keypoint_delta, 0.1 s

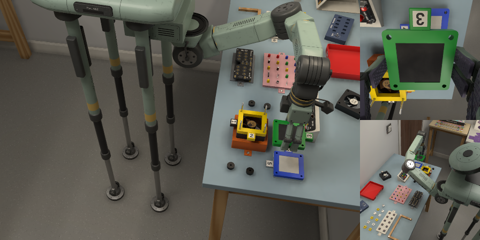R 310 880 688, -1 100 1, -17 1 -99, 89. Base. Camera 1025, 0 77 64, 100 0 0

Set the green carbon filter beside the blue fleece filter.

R519560479501501491503499505 B500500500
